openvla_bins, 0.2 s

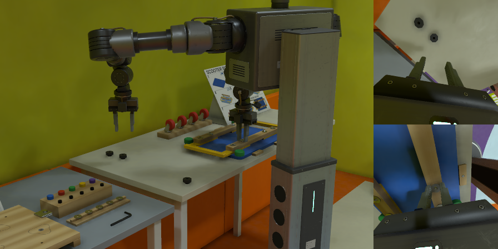R 236 59 2237, 1 96 28, 77 17 -61, 22. L -246 14 2081, 1 96 28, 100 0 -1, 49. Base. Camera 727, 0 -96 -28

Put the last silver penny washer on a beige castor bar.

128 128 128 128 128 128 115 128 128 128 128 128 128 115 128 128 128
